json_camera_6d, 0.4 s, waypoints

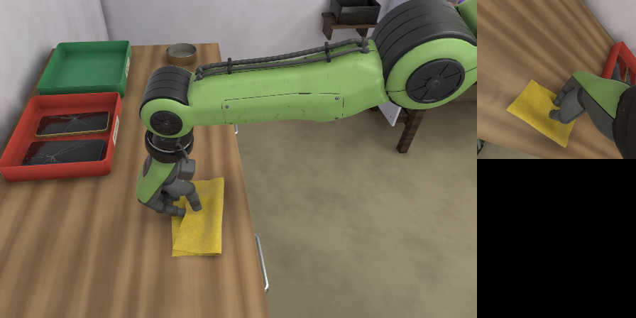R -86 82 613, 45 53 72, -89 35 30, 5, tips 15 33 125, 16 61 126, 6 44 72, -10 40 65. Camera 507, 2 -73 -68
{"arm": {"position": [-0.086, 0.082, 0.613], "rotation": [0.093, 0.772, -0.629, -0.887, 0.351, 0.300], "gripper": 0.005, "thumb": [0.015, 0.033, 0.125], "index": [0.016, 0.061, 0.126], "middle": [0.006, 0.044, 0.072], "ring": [-0.010, 0.040, 0.065]}}

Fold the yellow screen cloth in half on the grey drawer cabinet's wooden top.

{"arm": {"position": [-0.095, 0.079, 0.610], "rotation": [0.090, 0.773, -0.627, -0.898, 0.336, 0.284], "gripper": 0.013, "thumb": [0.015, 0.027, 0.124], "index": [0.015, 0.067, 0.126], "middle": [0.006, 0.044, 0.073], "ring": [-0.010, 0.041, 0.065]}}
